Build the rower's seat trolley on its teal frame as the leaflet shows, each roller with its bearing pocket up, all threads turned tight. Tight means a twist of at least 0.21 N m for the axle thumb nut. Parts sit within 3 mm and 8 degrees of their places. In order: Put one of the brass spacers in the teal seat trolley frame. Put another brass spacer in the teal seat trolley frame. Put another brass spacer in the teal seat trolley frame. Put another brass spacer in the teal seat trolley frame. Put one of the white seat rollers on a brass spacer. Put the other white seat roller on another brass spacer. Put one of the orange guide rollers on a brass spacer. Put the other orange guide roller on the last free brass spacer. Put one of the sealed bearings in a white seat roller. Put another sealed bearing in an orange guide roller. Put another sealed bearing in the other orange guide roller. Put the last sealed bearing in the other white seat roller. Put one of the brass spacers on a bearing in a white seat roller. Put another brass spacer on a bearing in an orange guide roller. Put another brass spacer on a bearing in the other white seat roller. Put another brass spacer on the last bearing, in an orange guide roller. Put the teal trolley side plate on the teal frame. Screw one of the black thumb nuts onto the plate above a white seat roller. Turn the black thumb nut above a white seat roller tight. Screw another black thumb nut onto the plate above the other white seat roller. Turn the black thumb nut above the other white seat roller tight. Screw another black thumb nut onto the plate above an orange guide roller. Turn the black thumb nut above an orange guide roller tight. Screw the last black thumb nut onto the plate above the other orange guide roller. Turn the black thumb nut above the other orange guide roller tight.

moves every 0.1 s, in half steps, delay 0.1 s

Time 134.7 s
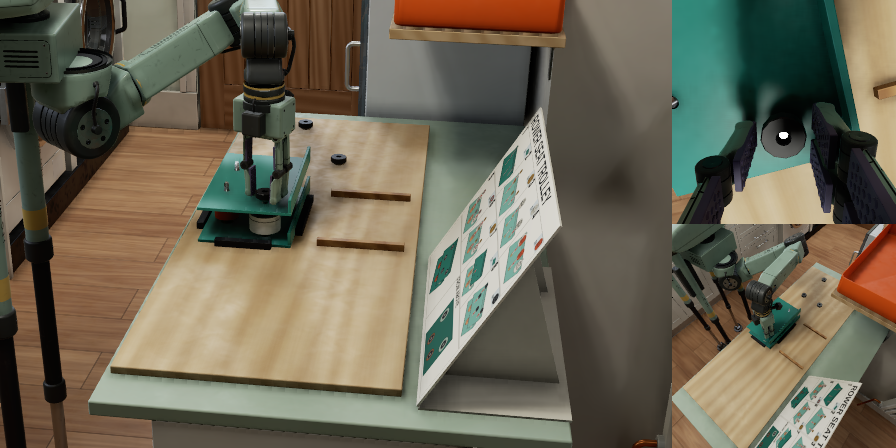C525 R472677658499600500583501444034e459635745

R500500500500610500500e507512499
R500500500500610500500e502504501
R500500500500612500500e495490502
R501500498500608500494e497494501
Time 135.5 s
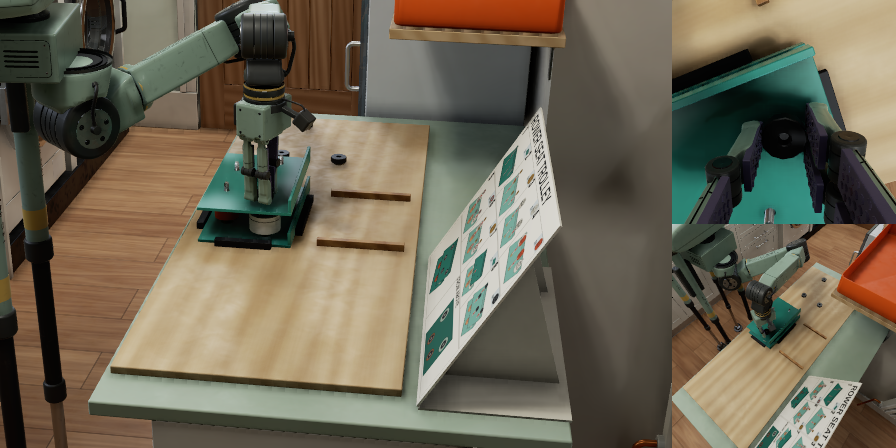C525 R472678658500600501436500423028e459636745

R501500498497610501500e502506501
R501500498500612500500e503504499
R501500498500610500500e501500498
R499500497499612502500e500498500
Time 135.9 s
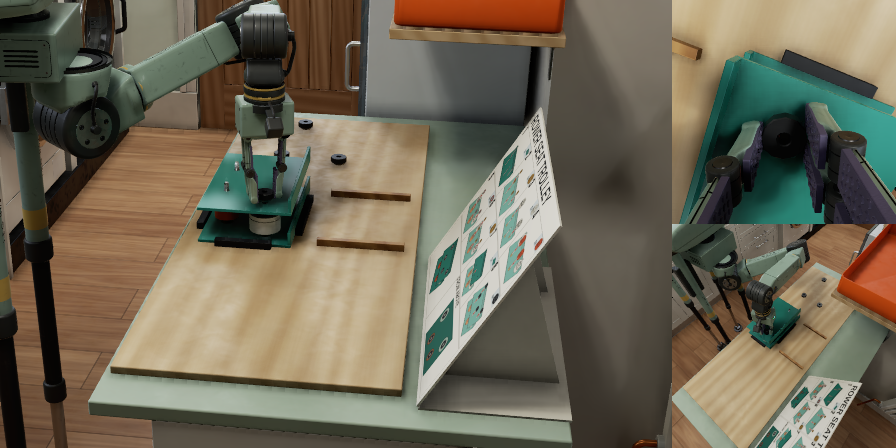C525 R472678659500600501400500495028e460636745

R499500497499612502500e497494501
R499500497499610502500e497496501
R499500497499612502500e503506499
R499500497499608502500e503502499
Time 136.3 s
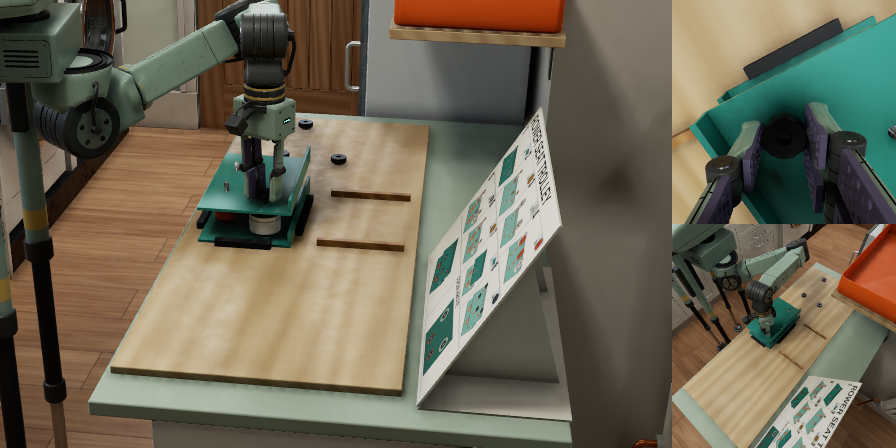C525 R472678658500600500429500571027e459636745

R498500499500610500500e504504497
R498500499500610500500e501502498
R498500499500610500500e498496499
R498500499500610500500e504504497
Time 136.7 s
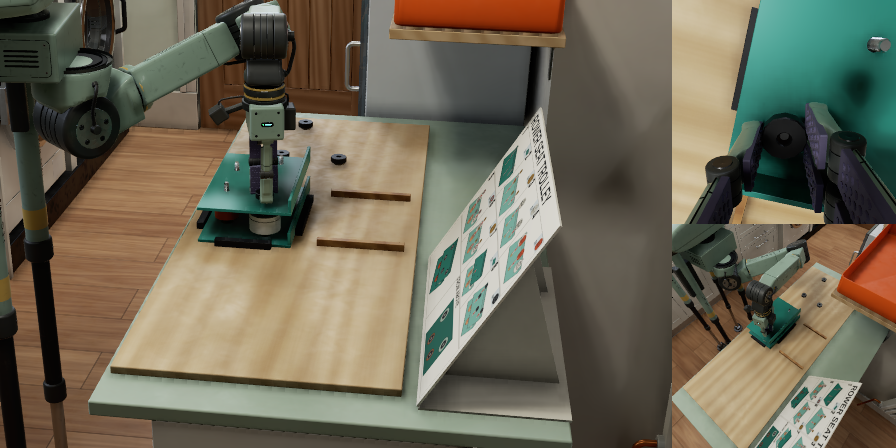C525 R472678658500600500504500600027e459636745

R498500499500612500500e501500498
R498500499501610503500e508514497
R498500499502604501500
R500500500500564500500
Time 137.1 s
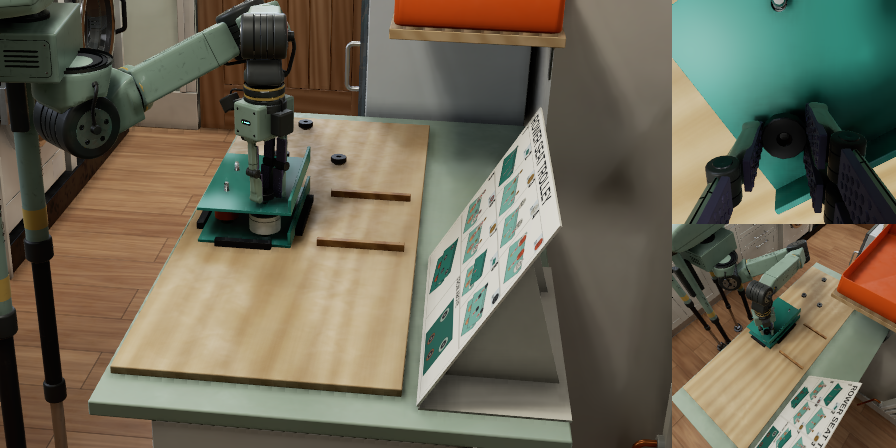C525 R472678658500600501577500564027e462640744

R500500500499522502500
hold
R500500500500500500500
R500500500500492500510
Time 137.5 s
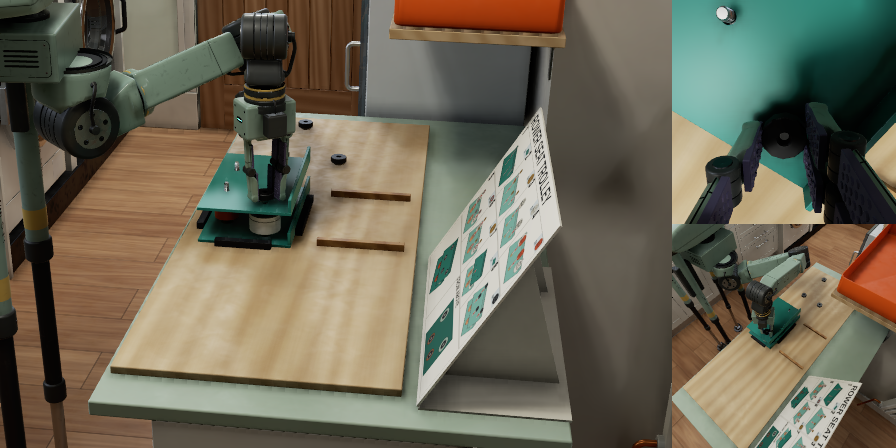C525 R472678658500600500587500549027e462642744

R500500500500454500509e486472506
R499500502500412500500
R499498502500392500500
R500498500500388500500
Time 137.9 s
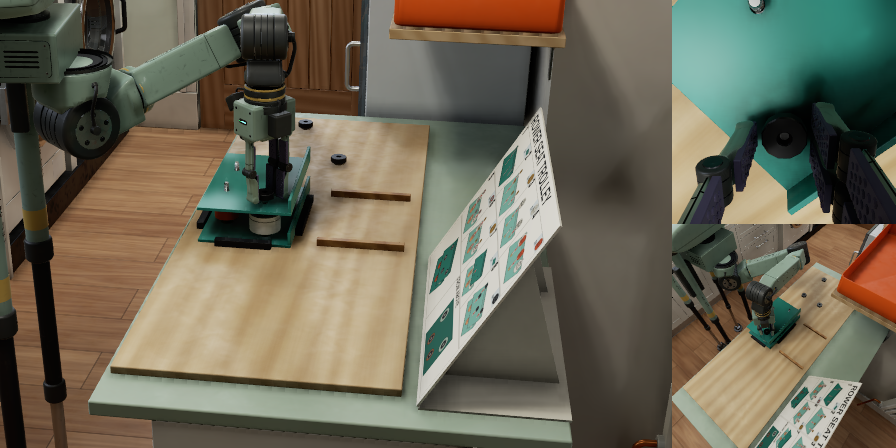C525 R472678658500600501550500587037e458634746

R501500498498388499500
R500500500498388499500e483472502
R499500502500390500500e502502501
R500500500500390500500e500500500
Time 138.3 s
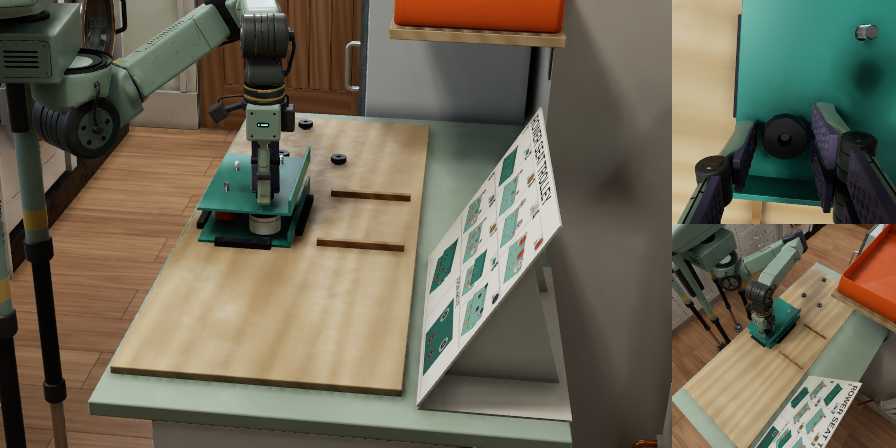C525 R472678658500600500478500598037e455628746

R500500500500390500500e498498499
R500498500500388500500e503506499
R500500500500388500500e500500500
R500502500500390500500e498498499
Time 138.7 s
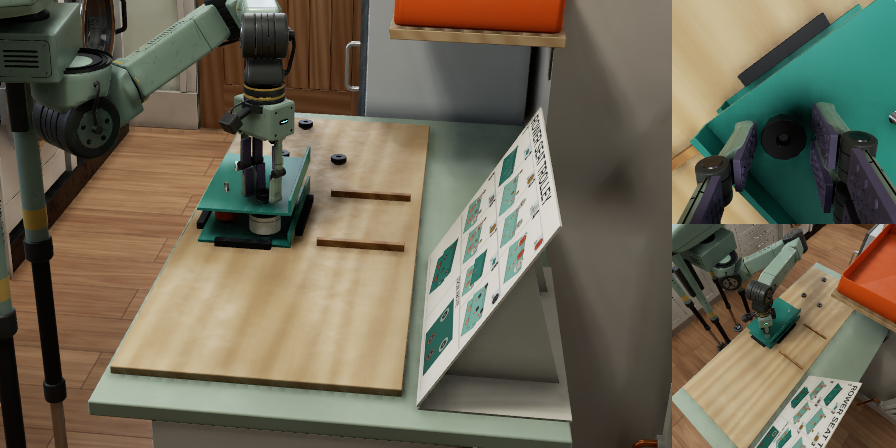C525 R472678658500600500413500550037e455628746

R500500500501388498500e504506500
R500500500501390498500e500500500
R500500500500392500500e497496501
R500500500500390500500e502504501
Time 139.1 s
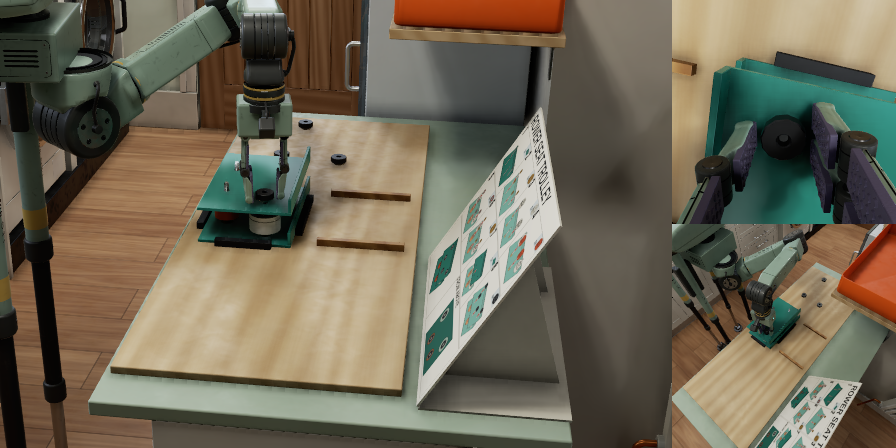C525 R472678658500600501405500469037e455627746

R500500500500390500500e500500500
R500500500500388500500e500500500
R500500500500390500500e504508500
R500500500500388500500e500500500
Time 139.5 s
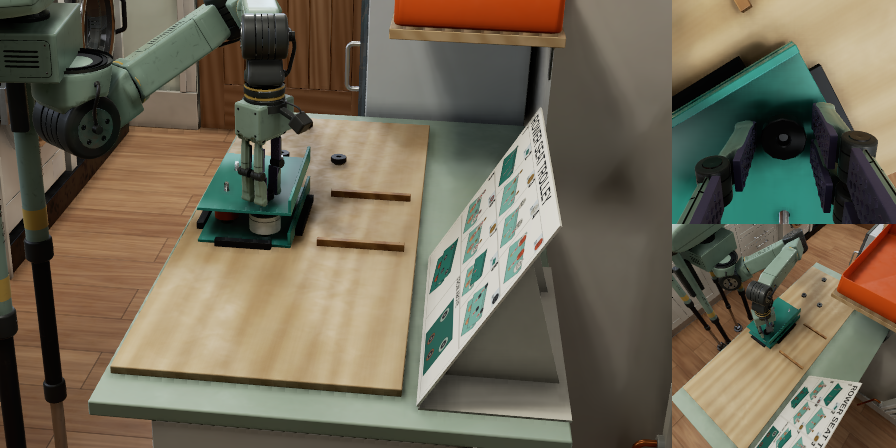C525 R472678658500600500459500409037e455628746

R500500500500390500500e496494498
R500498500501390498500e503504499
R500500500500390500500e500500500
R500502500500388500500e498496499
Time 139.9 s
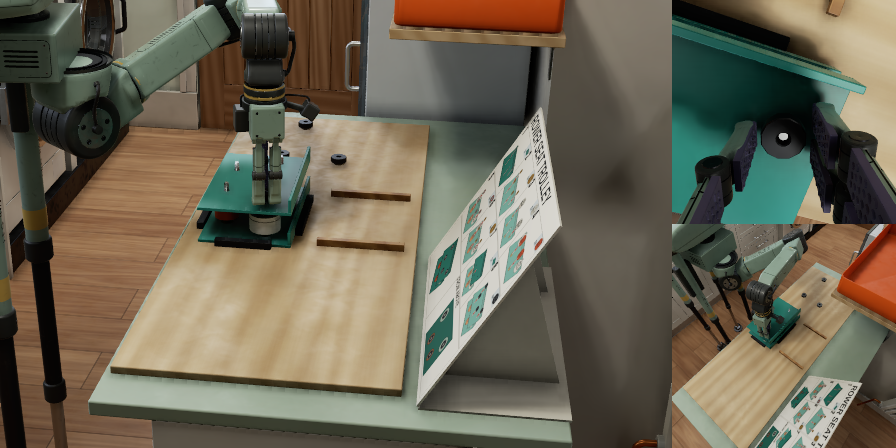C525 R472678658500600500540500408037e455628746

R500500500500390500500e498498499
R500500500500398500487e496494498
R500500500500438500500
R500500500500486500500
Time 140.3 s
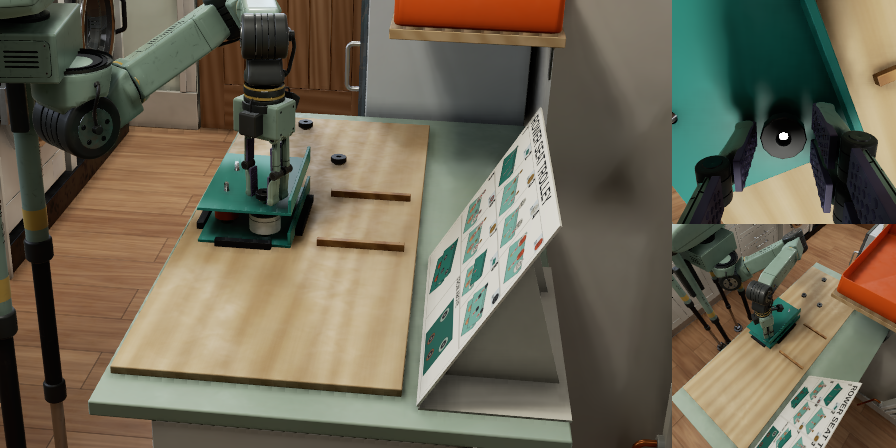C525 R472678658500600500592500462034e454626746

R500500500500544500500
R500500500500590500500e529550497
R500500500500608500500
R501500498500612500494e522538496
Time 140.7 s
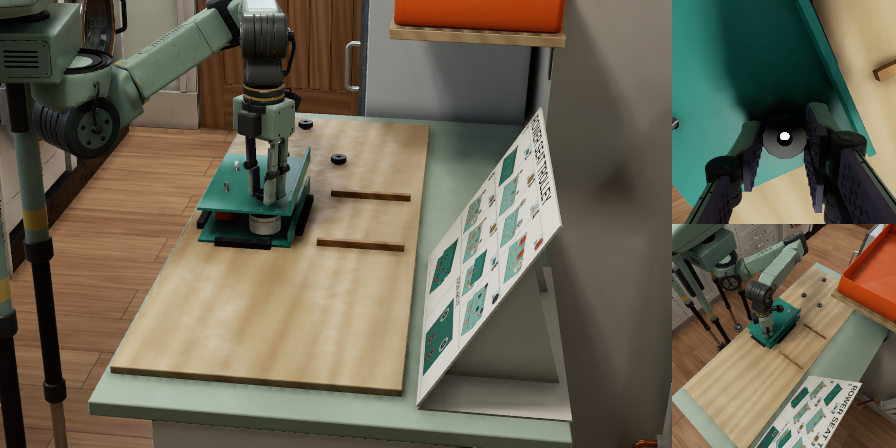C525 R472678658500600500570500428028e458634746

R501500498500610500500e513522498
R501500498500610500500e503504499
R501500498500610500500e496490500
R501500498500610500500e500498500
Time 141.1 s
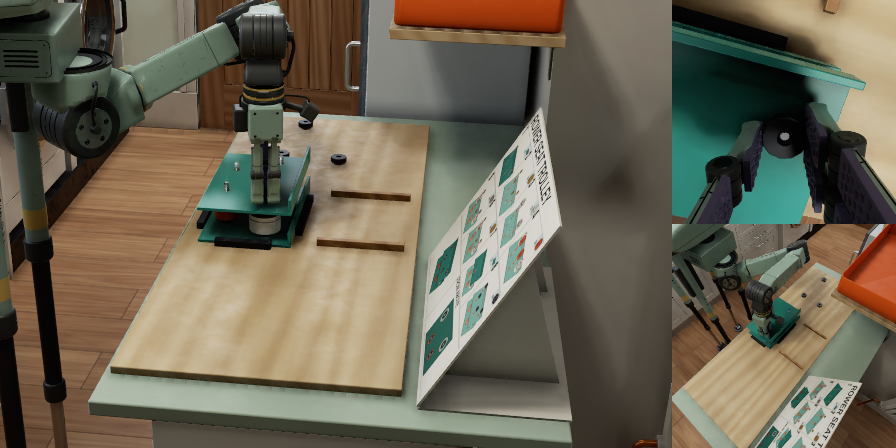C525 R472678659500600500494500400027e459636746

R501500498499610502500e500500500
R501500498499612502500e501500498
R499500497500612500500e501500498
R499500497500612500500e500498500
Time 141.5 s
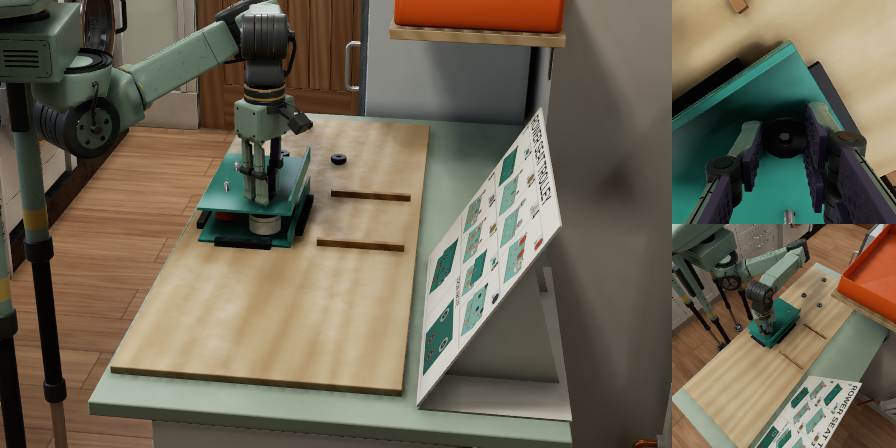C525 R472678659500600501422500437027e459636745

R499500497499610502500e503504499
R499500497499612502500e500500500
R499500497499610502500e501502498
R499500497499614502500e501500498
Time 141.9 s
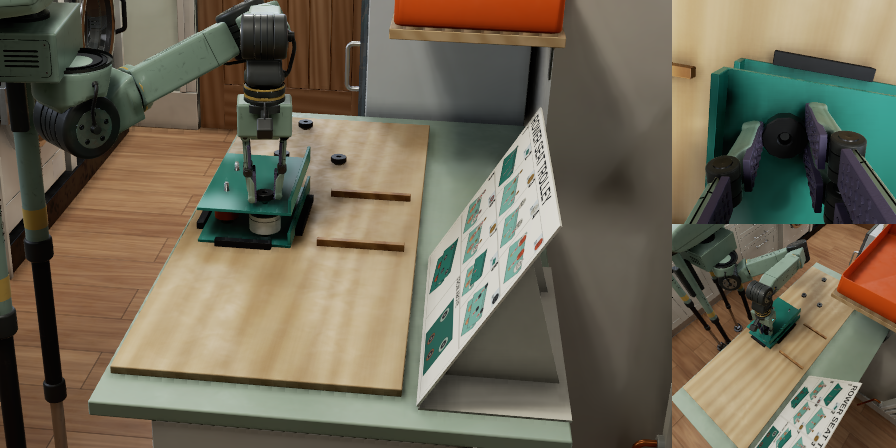C525 R472678659500600501401500515027e460637745

R499500497499612502500e497492501
R498500499499612502500e499496497
R498500499500610500500e501502498
R498500499500612500500e500498496
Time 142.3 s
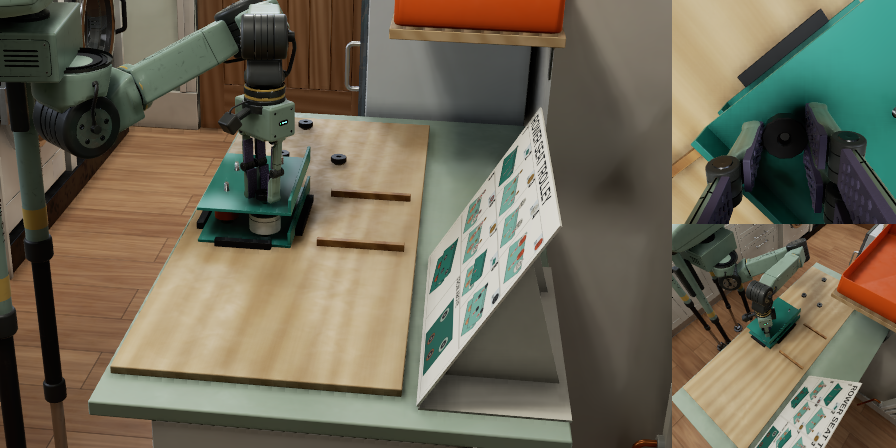C525 R472678658500600500445500583027e459637746

R498500499501612503500e504504497
R498500499502610501500e501498498
R498500499500612500500e502500496
R498500499500610500500e500498500
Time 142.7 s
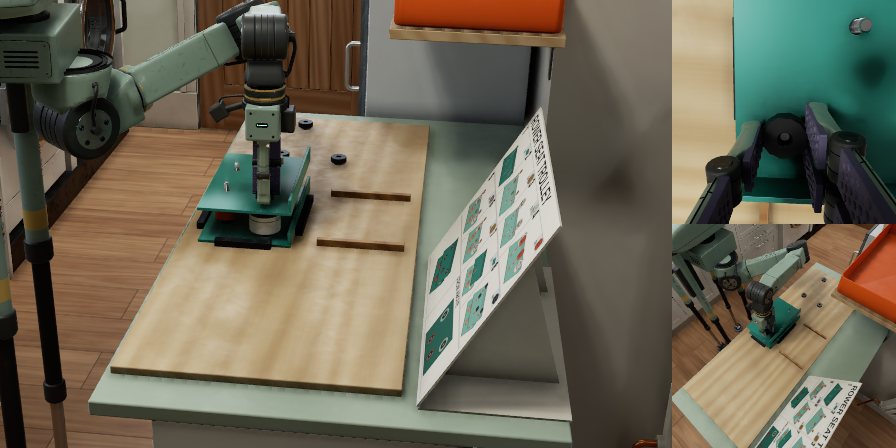C525 R472678658500600500525500597027e460637745

R498500499500610500500
R500500500500602500500e505510498
R500500500500564500500e496490500
R500500500500522500500
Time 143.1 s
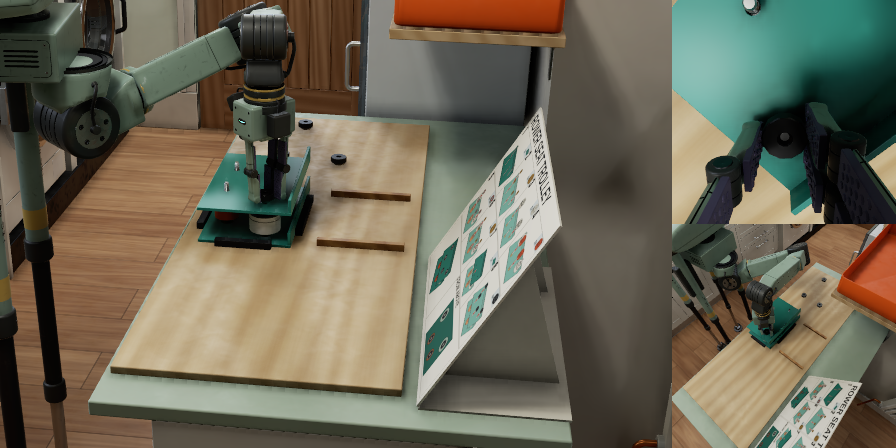C525 R472678658500600500585500553027e460638745

hold
hold
R500500500500454500510
R500500500500408500509
